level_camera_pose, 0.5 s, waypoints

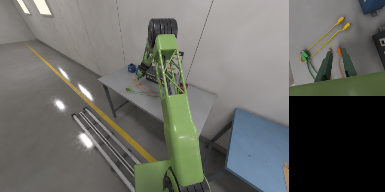R -62 595 990, -34 88 33, 70 0 72, 27. Base. Head -7 41. Camera 684, 0 66 75, 100 0 0
R484649497466588533570500572027 B500500500 E500500

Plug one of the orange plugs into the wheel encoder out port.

R484656498466588534570500572027
